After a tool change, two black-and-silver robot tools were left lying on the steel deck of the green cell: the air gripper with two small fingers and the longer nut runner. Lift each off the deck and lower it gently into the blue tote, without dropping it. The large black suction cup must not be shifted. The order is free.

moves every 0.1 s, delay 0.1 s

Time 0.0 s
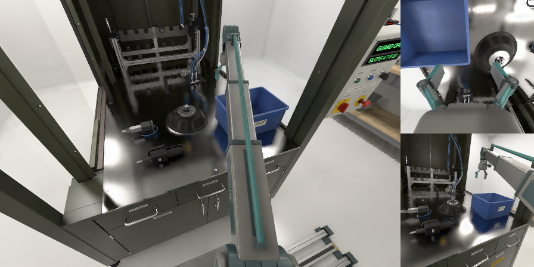C543 R539609485500600500406500467096e539560461

hold
R495502496
R488506491500499500500
R476512482500497500500
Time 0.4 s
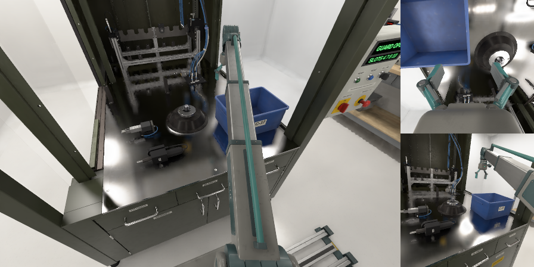C543 R539609484500600500406500467096e538560460

R465518473500494500500
R456523466500488500500
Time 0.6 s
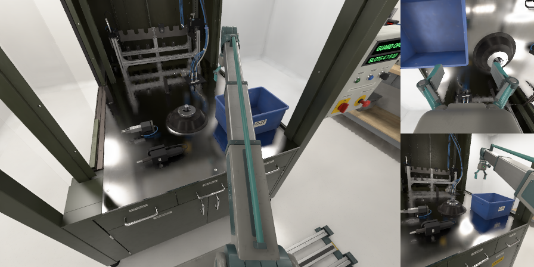C543 R535611481500600500406500465096e533563456

R452525462500483500500
R451525461500478500500
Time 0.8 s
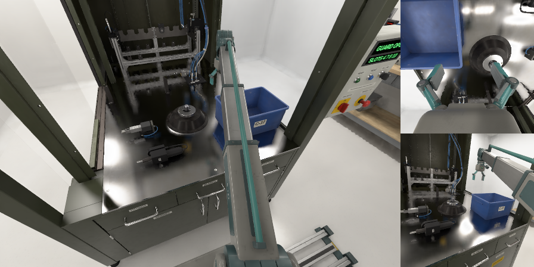C543 R528615476500600500409500459096e527566450

R453524463500476500500
R455523465500475500500
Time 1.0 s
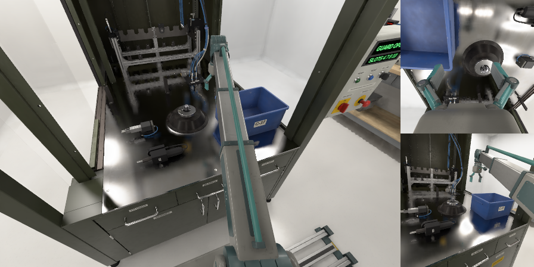C543 R520619470500600500414500448096e520570444

R457523466500475500500
R458523466500475500500
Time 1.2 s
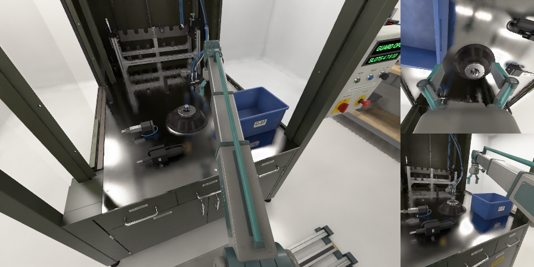C543 R513622464500600500422501437096e514574439

R457523466500474501500
R457523466499474501500
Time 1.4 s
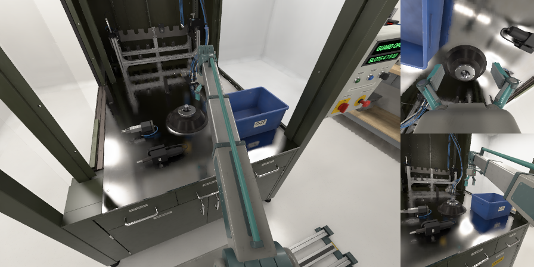C543 R506626459501600501432501427096e508577433

R457524467499474500500
R458524467500475500500
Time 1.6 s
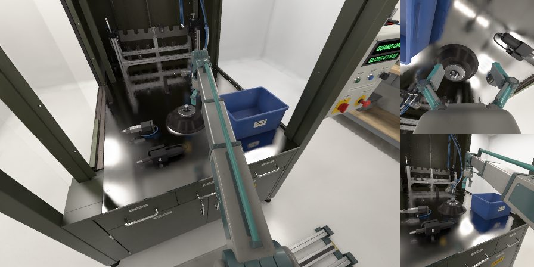C543 R499630453500600500443500418096e502581428

R458525467500475500500
R458525467500475500500
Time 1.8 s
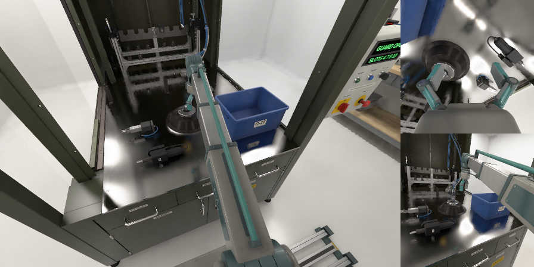C543 R492634448500600500456500410096e496584423

R458526467500474500500
R459527468500474500500
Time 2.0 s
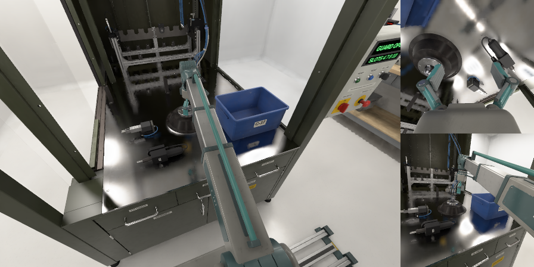C543 R486638443500600500468500405096e490588418

R460527468500474501500
R460529468500475501500
